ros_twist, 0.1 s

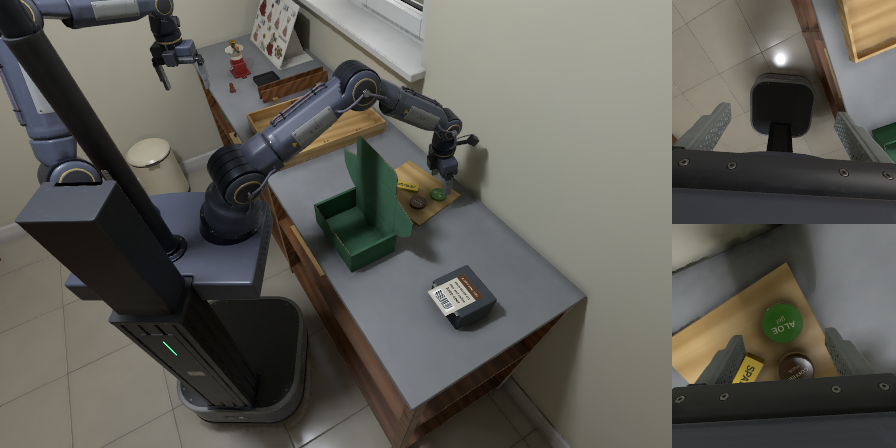R 306 -744 85, 3 -10 -99, -97 -25 0, 85. L 445 21 374, 0 0 -100, 0 -100 0, 110. Base. Camera -569 -480 936, 64 6 -77, 3 -100 -6

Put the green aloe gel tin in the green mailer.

right_twist: {linear: {x: 0.004, y: -0.003, z: -0.109}, angular: {x: 0.00, y: 0.00, z: 0.00}}
right_gripper: {position: 0.085}
left_twist: {linear: {x: 0.000, y: 0.000, z: 0.000}, angular: {x: 0.00, y: 0.00, z: 0.00}}
left_gripper: {position: 0.110}
cmd_vel: {linear: {x: 0.000, y: 0.000}, angular: {z: 0.00}}
